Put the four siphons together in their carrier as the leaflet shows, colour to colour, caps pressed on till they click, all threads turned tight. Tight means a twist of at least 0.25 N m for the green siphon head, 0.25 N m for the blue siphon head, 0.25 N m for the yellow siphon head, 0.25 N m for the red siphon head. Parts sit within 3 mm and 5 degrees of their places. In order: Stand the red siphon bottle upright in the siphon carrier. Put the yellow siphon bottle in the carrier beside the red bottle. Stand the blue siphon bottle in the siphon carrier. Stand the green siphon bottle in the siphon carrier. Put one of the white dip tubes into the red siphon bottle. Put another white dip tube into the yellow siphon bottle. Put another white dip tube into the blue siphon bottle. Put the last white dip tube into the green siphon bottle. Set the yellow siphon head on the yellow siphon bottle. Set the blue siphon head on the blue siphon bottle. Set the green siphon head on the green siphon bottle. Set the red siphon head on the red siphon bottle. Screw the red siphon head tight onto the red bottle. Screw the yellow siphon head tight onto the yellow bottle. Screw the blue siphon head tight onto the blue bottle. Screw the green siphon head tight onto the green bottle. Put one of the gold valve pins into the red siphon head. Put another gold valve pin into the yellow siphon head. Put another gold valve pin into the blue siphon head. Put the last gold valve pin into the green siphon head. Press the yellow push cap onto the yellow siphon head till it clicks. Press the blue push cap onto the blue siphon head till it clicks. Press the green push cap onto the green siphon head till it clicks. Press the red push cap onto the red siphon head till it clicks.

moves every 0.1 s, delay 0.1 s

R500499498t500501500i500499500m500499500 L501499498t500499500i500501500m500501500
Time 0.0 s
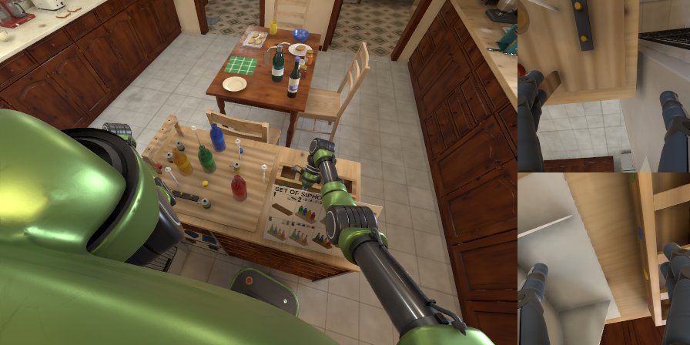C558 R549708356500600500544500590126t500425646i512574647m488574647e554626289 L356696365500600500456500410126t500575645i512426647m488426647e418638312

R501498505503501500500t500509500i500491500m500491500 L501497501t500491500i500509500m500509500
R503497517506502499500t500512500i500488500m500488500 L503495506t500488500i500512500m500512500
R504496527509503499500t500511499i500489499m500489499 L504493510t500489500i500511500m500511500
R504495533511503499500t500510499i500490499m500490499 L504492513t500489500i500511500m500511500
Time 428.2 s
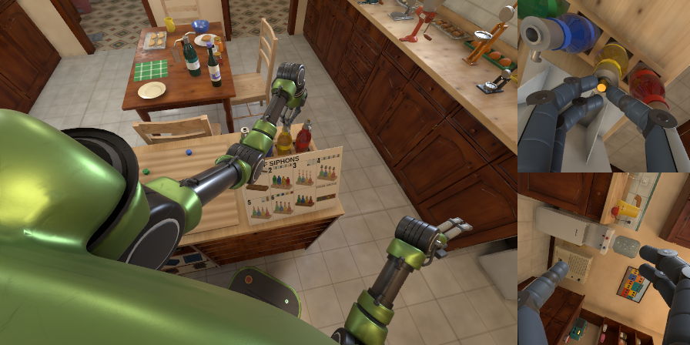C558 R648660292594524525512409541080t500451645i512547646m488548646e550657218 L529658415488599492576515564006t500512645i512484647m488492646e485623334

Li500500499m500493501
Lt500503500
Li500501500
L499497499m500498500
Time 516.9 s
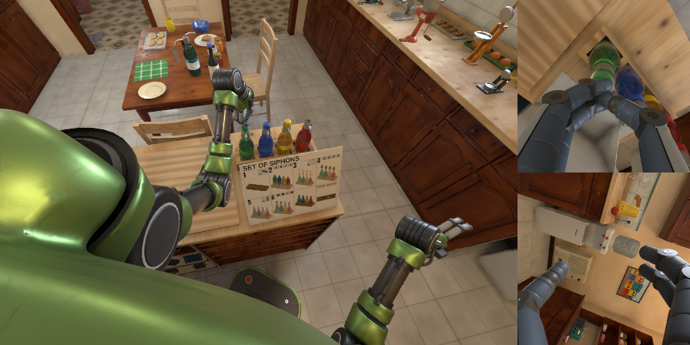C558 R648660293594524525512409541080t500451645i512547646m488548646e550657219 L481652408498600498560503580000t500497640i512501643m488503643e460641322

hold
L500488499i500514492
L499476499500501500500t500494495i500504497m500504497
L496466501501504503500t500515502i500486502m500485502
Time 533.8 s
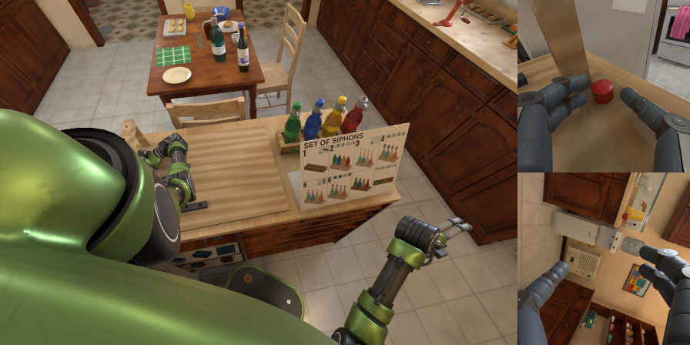C558 R648660293594524525512409541080t500451645i512547646m488548646e551657219 L366689354458523412414519547036t500527645i512474646m488474647e433639321

L497500492
L497500493
L497501493
L497501494
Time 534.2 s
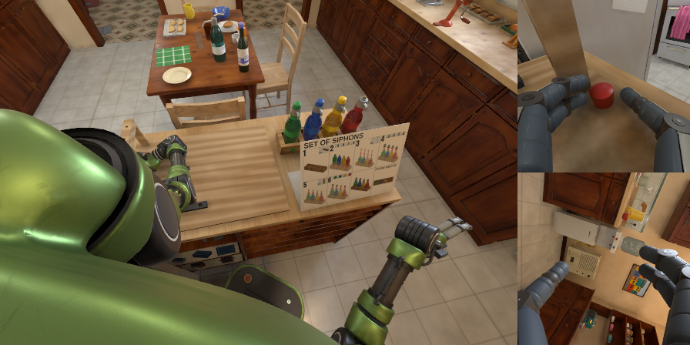C558 R648660293594524525512409541080t500451645i512547646m488548646e551657219 L365690352458523412414519547036t500527645i512474646m488474647e433640319

L498500495
hold
hold
hold
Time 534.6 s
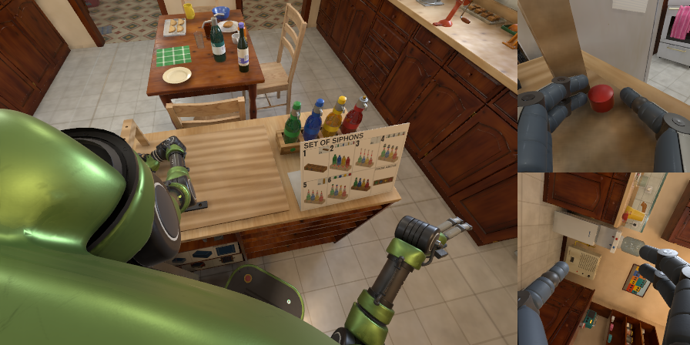C558 R648660293594524525512409541080t500451645i512547646m488548646e551657219 L364690351458523412414519547036t500527645i512474646m488474647e433641318

Lt500495500i500504500m500505500
hold
Lt500495500i500504500m500505500
Lt500495500i500504500m500505500
Lt500495500i500504500m500505500
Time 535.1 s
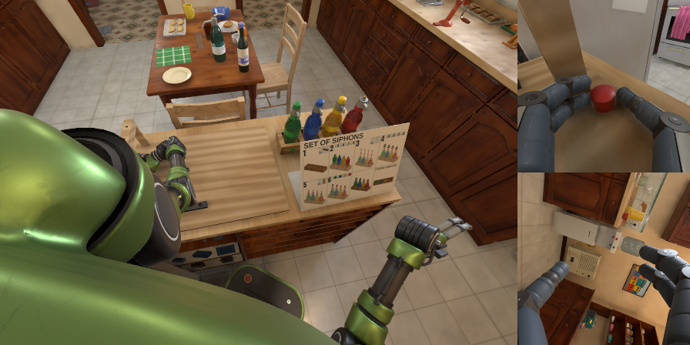C558 R648660293594524525512409541080t500451645i512547646m488548646e551657219 L364690351458523412414519547028t500523645i512478646m488478647e433641318

Lt500501500i500504501m500501500
Li500504500
Li500505500
Li500505500
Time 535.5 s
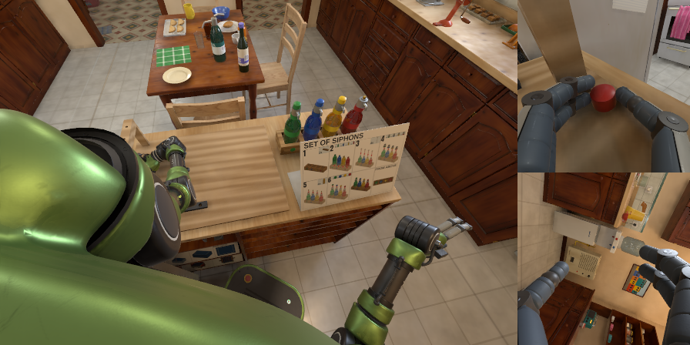C558 R648660293594524525512409541080t500451645i512547646m488548646e551657219 L364690351458523412414519547025t500523646i512482647m488479647e433641318

Li500505500
Li500505500
Li500505500
Li500505500
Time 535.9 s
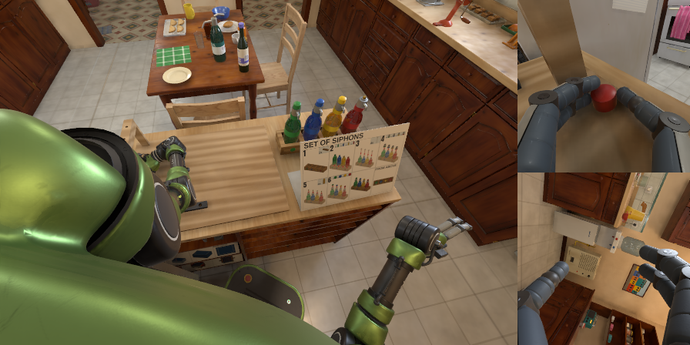C558 R648660293594524525512409541080t500451645i512547646m488548646e551657219 L364690351458523412414519547022t500523646i512488647m488479647e433641318

Li500505500
Lt500499500i500501500m500502500
Lt500496499i500502499m500505499
Lt500493498i500503498m500507498
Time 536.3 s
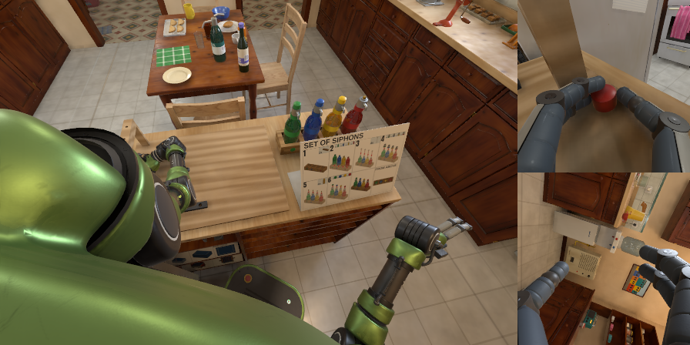C558 R648660293594524525512409541080t500451645i512547646m488548646e551657219 L364690351458523412414519547020t500523646i512493647m488479647e433641318

Lt500495499i500501499m500505499
L501499500i500501499m500506498
L504497502t500496499i500501500
L509495504
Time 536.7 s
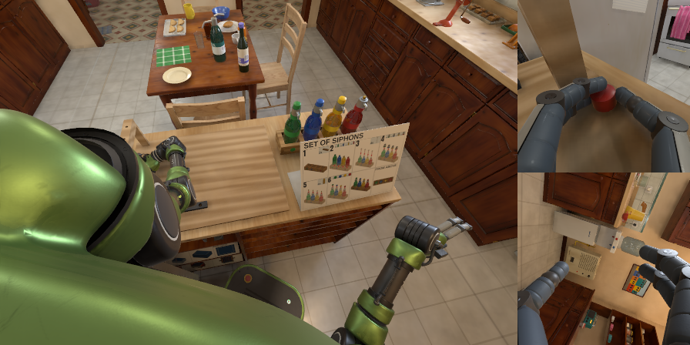C558 R648660293594524525512409541080t500451645i512547646m488548646e551657219 L364690351458523412414519547017t500521645i512495645m488480647e433641318

L515493507
L521493509
L530494510m500507498
L539495511t500495499i500501500
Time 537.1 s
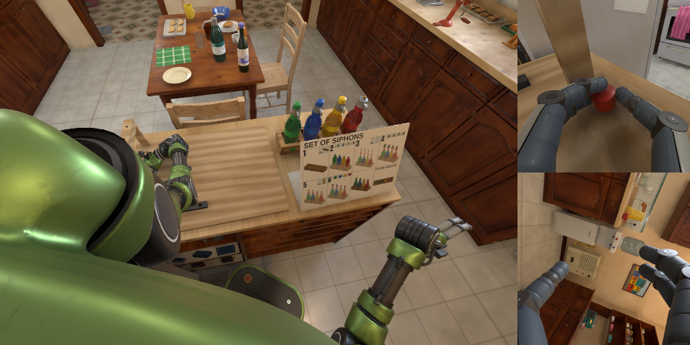C558 R648660293594524525512409541080t500451645i512547646m488548646e551657219 L368689354458523412414519547016t500521645i512496645m488480647e434641318

L549496508
L553497504
L551500501
L545502500500500501500
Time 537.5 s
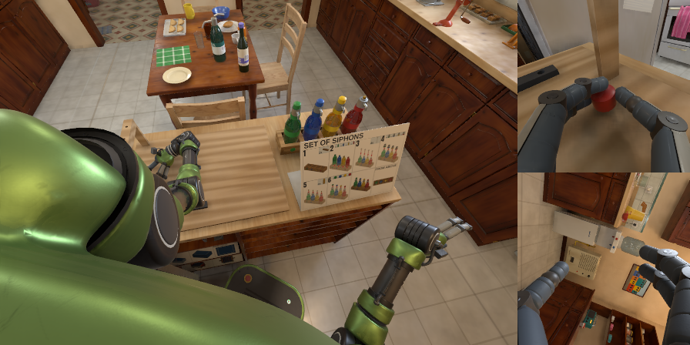C558 R648660293594524525512410541080t500451645i512547646m488548646e551657218 L382688357457523413414519547015t500521645i512496645m488480647e440642318

L535504501t500495498i500501499m500508497
L527505501t500494498
L520505501
L514504501m500509498
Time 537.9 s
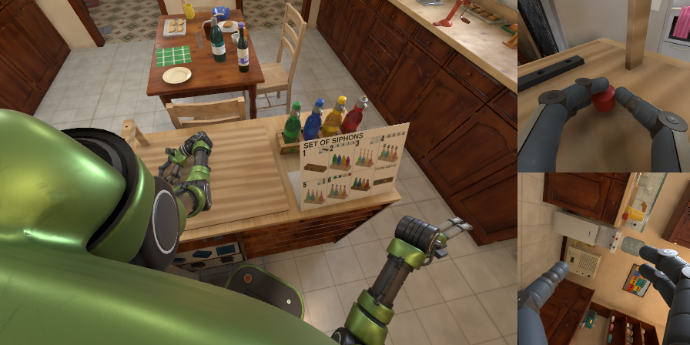C558 R648660293594524525512409541080t500451645i512547646m488548646e551657219 L394689358457523413414518547014t500520645i512497645m488480647e445644317

hold
L504501499
hold
L501499499
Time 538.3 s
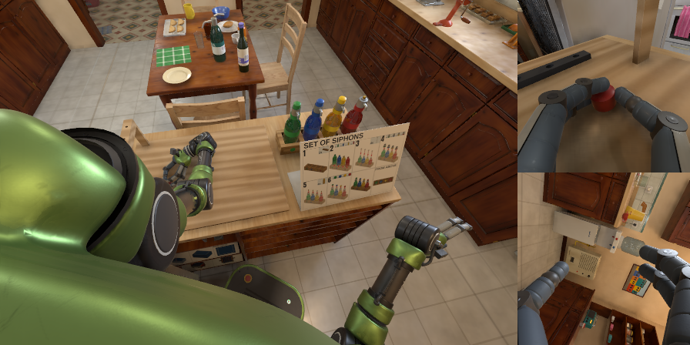C558 R648660293594524525512409541080t500451645i512547646m488548646e551657218 L398690358457523413414518547014t500520645i512498644m488480647e446643318

hold
hold
Lt500498499m500504499
Lt500501500m500499500
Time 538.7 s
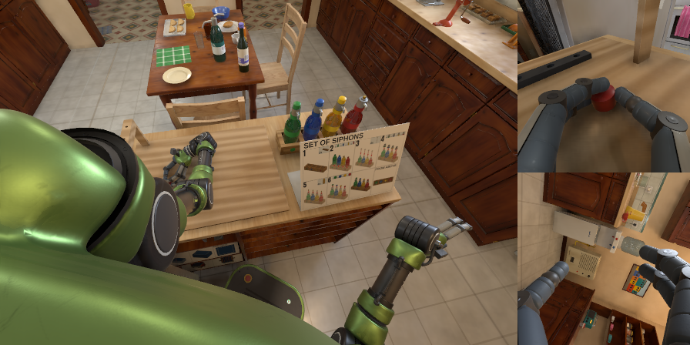C558 R648660293594524525512409541080t500451645i512547646m488548646e551657218 L398690358457523413414518547014t500520645i512498644m488480648e447643318

Lt500502500i500498500m500498500
Lt500503500i500496500m500497500
Lt500504500i500495500m500497500
Lt500508500i500485501m500493499
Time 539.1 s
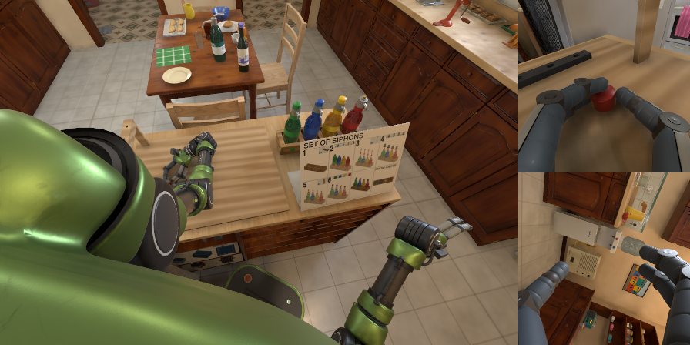C558 R648660293594524525512409541080t500451645i512547646m488548646e551657218 L398690358457523413414518547020t500523645i512495644m488477648e447643318

Lt500508500i500478502
Lt500504500i500481502
Li500488501
hold
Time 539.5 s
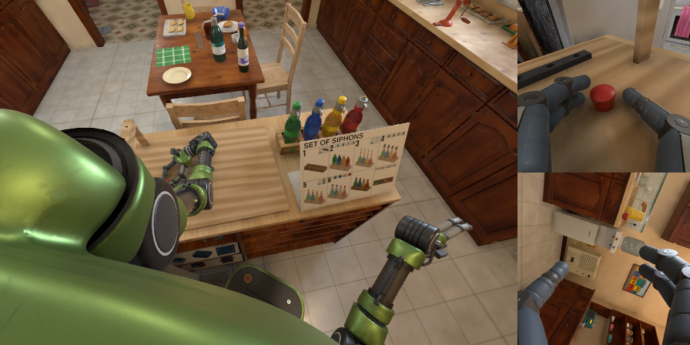C558 R648660293594524525512409541080t500451645i512547646m488548646e551657218 L398690358457523413414518547040t500530645i512475646m488471647e447643318

L500499499503500499500i500497500
L500499498506500497500
L499498498511500495500
L499498497515500494500
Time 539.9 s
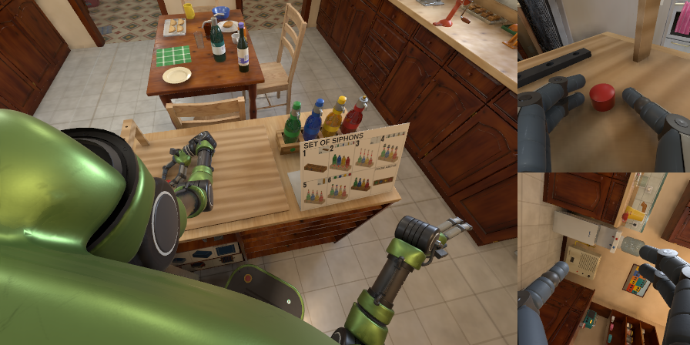C558 R648660293594524525512410541080t500451645i512547646m488548646e551657218 L398690358458527414414518548042t500530645i512471646m488471647e447644317

L499497497519500492500
L499497496521499491500
L499496496522499490500
L499497496523498490500
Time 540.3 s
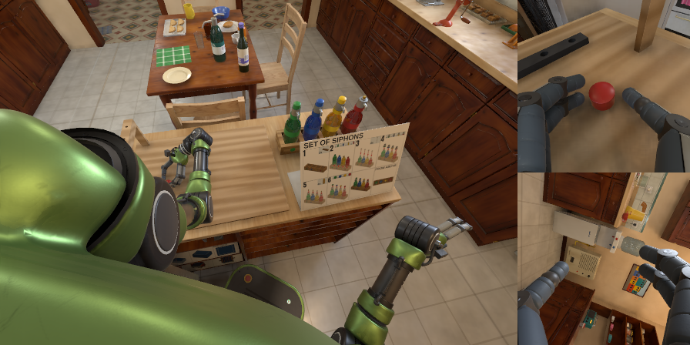C558 R648660293594524525512409541080t500451645i512547646m488548646e551657219 L398690358461548421415515551042t500530645i512471646m488471647e447648309

L499497497523498490500
L498497497523497490500
L499497496522497490500
L498498496522496490500
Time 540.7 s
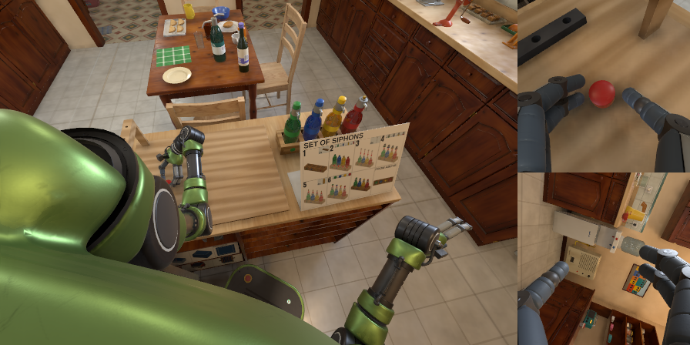C558 R648660293594524525512409541080t500451645i512547646m488548646e551657219 L397690357470570436415511552042t500530645i512471646m488471647e446652300

L498498496522496489500
L498498496522496489500
L498498497522495488500
L499498497522495488500m500501500
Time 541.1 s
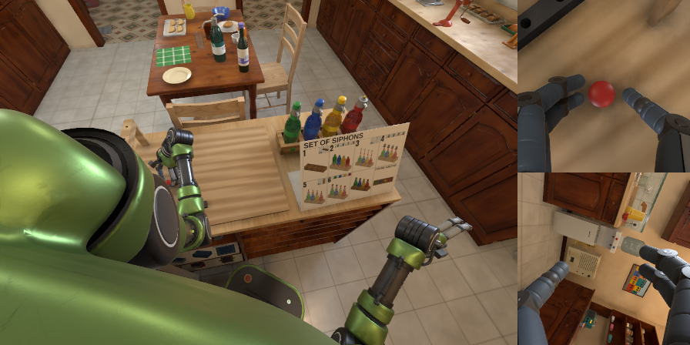C558 R648660293594524525512409541080t500451645i512547646m488548646e551657219 L397690357482587454414509551042t500530645i512471646m488470647e446654293

L498498497522494488500
L498499496521494488500
L498499496520494488500
L499499496518495489500
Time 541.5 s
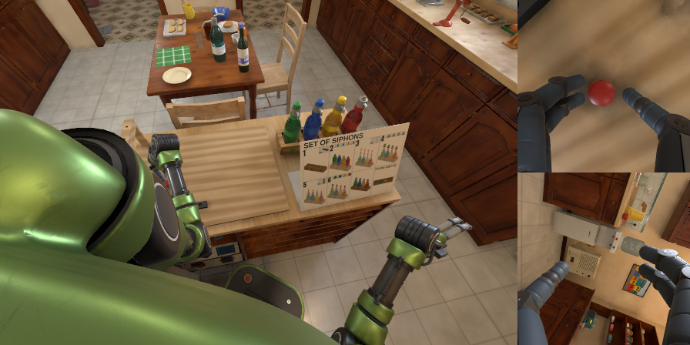C558 R648660293594524525512409541080t500451645i512547646m488548646e551657219 L397690357497597476412509547042t500530645i512471646m488471647e446656285

L499499497515495491500
L499499498512496493500
L499499499508497495500
hold
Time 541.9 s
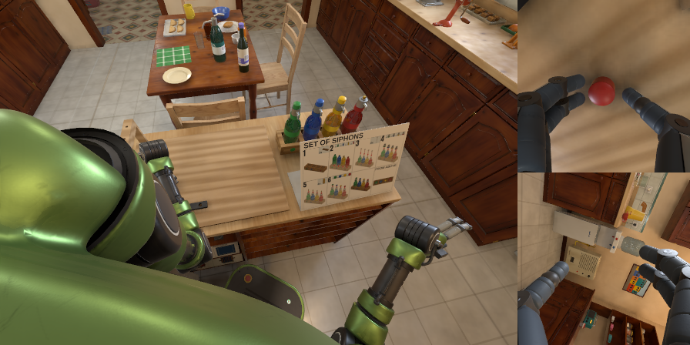C558 R648660293594524525512409541080t500451645i512547646m488548646e551657219 L397690357507599492411510544042t500530645i512471646m488471647e447657280

hold
L500499499501500499500
hold
hold
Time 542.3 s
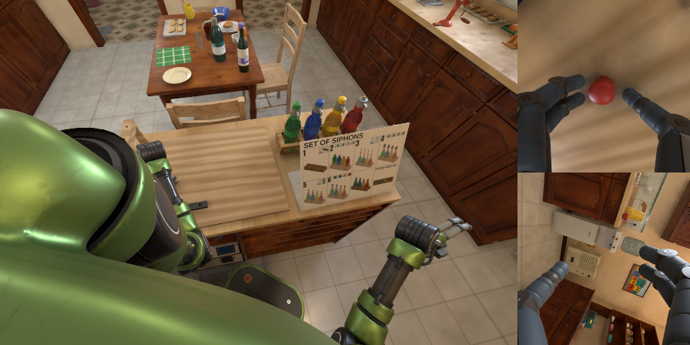C558 R648660293594524525512409541080t500451645i512547646m488548646e551657219 L397690357509599495411511544042t500530645i512471646m488471647e447657279

hold
Lt500496500i500505500m500505500
hold
Lt500496500m500505500
Lt500496500i500504500m500505500
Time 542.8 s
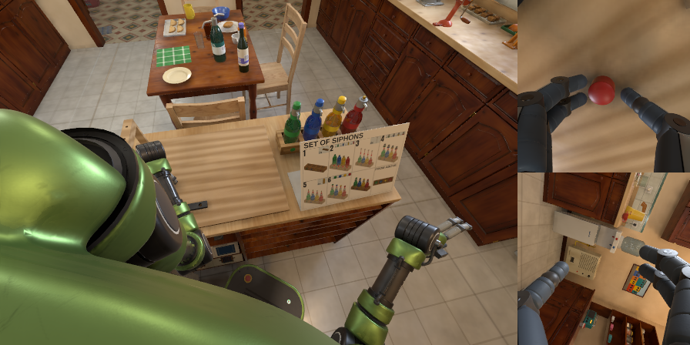C558 R648660293594524525512409541080t500451645i512547646m488548646e551657219 L397690357510599495411511544036t500527645i512474646m488474647e447657279

Lt500496500i500504500m500505500
Lt500496500i500504500m500505500
Lt500496500i500504500m500505500
Lt500496500i500504500m500505500
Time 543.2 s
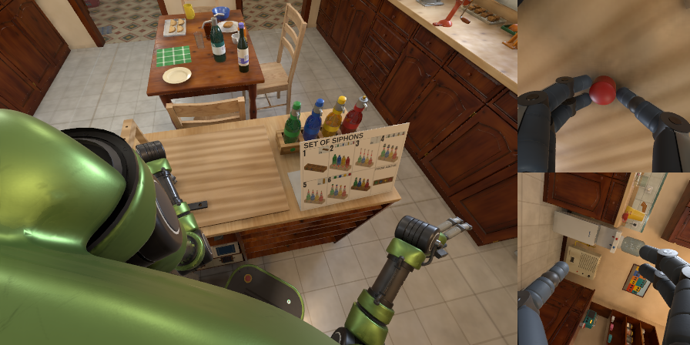C558 R648660293594524525512409541080t500451645i512547646m488548646e551657219 L397690357510599495411511544026t500523645i512479646m488480647e447657279

Lt500501500i500505500m500500499
Lt500493498i500505499m500506498
Lt500481492i500513495m500515494
Lt500473488i500518492m500520492
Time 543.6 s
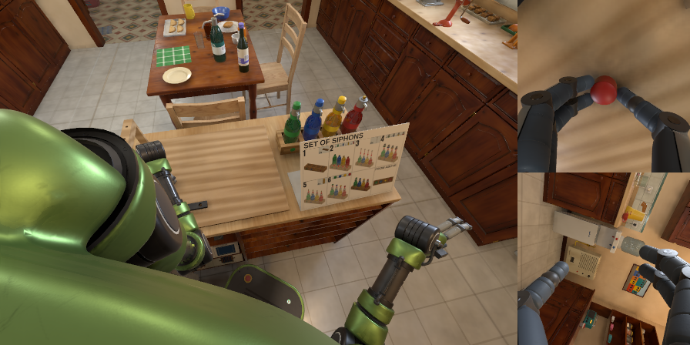C558 R648660293594524525512409541080t500451645i512547646m488548646e551657219 L397690357510599495411511544024t500522645i512481647m488482646e447657279

L500497499t500480491i500515494m500516494
L500486499t500482492
L504473502i500516494
L517462511500503500500t500482493
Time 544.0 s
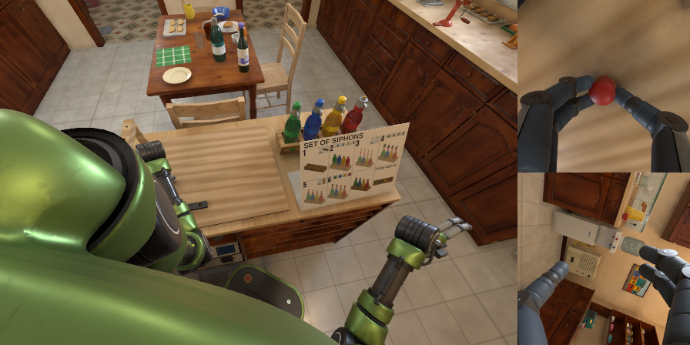C558 R648660293594524525512409541080t500451645i512547646m488548646e551657219 L397689357510599495411511544020t500519644i512481646m488483646e447657279

L531459521500506500500
L544461531500509500500
L552465536500510500500
L556468537500511500500
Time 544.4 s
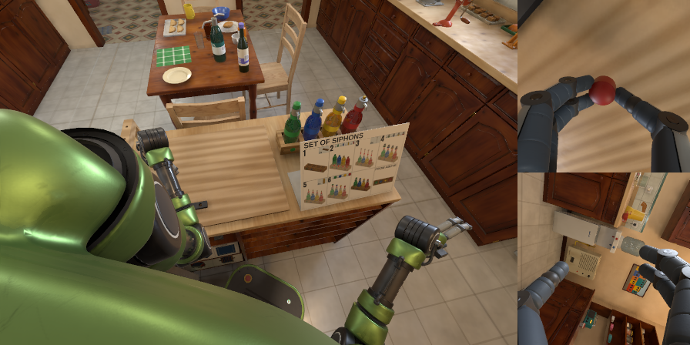C558 R648660293594524525512409541080t500451645i512547646m488548646e551657219 L404677362509599495413510548020t500519644i512481646m488483646e446656285

L558469536500511500500
L558470535500511499500
L559470535500511499500t500479491i500519492m500518493
L560470534500511499500
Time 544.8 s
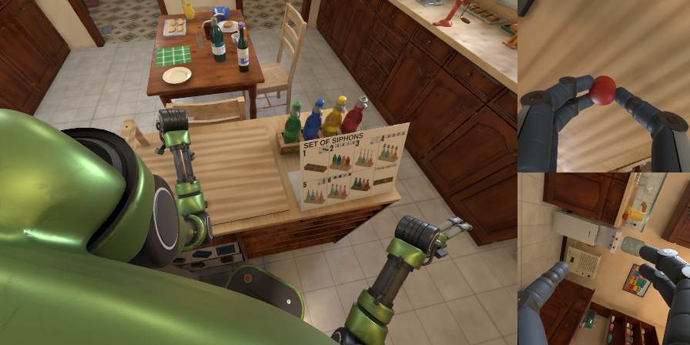C558 R648660293594524525512409541080t500451645i512547646m488548646e551657219 L422667375508599493419510558020t500519644i512481646m488483646e447654295

L561470533500512499500
L561470531500512499500
L562470530500511499500
L562469529501511500500
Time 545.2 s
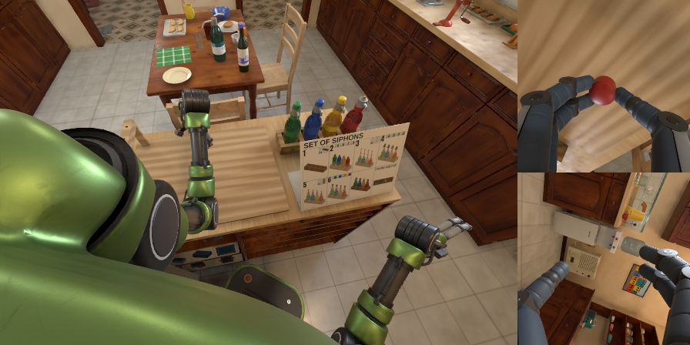C558 R648660293594524525512410541080t500451645i512547646m488548646e551657219 L442658386507599492428511568020t500519644i512481646m488483646e452649307

L563469528501511500500
L563469526501511500500
L564470525500511499500
L564470524500512499500
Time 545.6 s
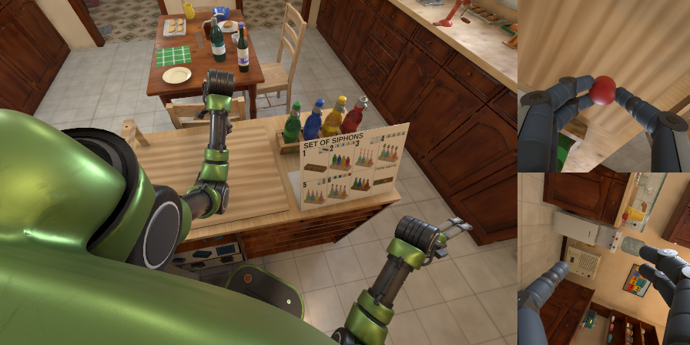C558 R648660293594524525512409541080t500451645i512547646m488548646e551657218 L462648395506599492437510577020t500519644i512481646m488483646e460643318

L565470523500512499500
L565470521500512500500
L566470520500511500500
L566469518501511500500
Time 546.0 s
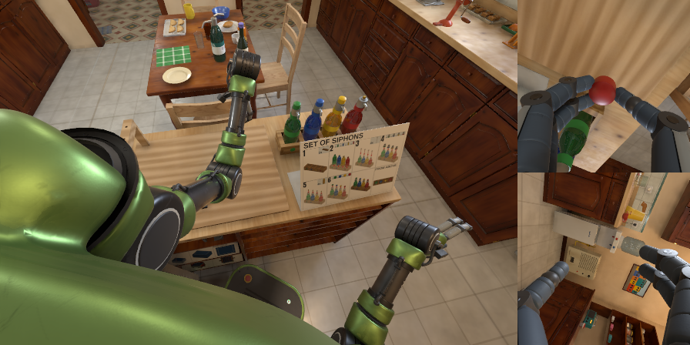C558 R648660293594524525512409541080t500451645i512547646m488548646e550657218 L483639403505599490447511584020t500519644i512481646m488483646e470634328

L566469517501511499500
L566469516501511499500
L567470515500511499500t500478490i500520491m500519492
L568471513500511499500
